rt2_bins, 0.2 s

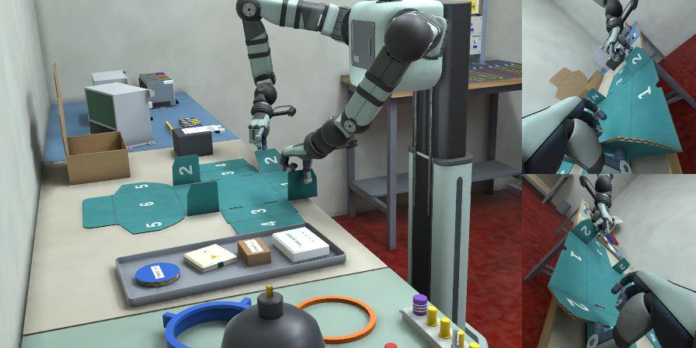R 383 -144 59, 14 28 -95, 47 82 31, 32, tips 12 9 91, 13 70 91, 5 37 62, -9 34 55. L 385 134 59, 16 -27 -95, -48 82 -31, 32, tips 12 -8 91, 13 -70 92, 5 -36 62, -8 -34 56. Base. Camera 871 1570 537, -26 -92 -29, -96 29 -5

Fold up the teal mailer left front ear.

0 128 128 129 128 128 128 155 128 128 128 128 128 128 128 128 128 128 128 128 128 127 129 128 128 128 155 128 128 128 128 128 128 128 128 128 128 129 128 128 128 128
